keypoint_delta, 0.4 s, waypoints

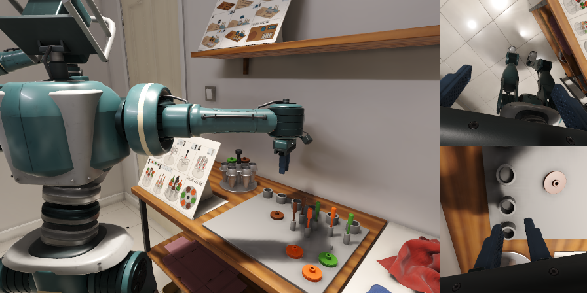R 242 351 889, 0 100 0, -55 0 -83, 30. L -529 122 908, 0 100 0, 100 0 -8, 110. Base. Camera 511, 0 28 96, 100 1 0

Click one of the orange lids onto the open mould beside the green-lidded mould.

R492504351492501497507501498 L500500500500500500500500500
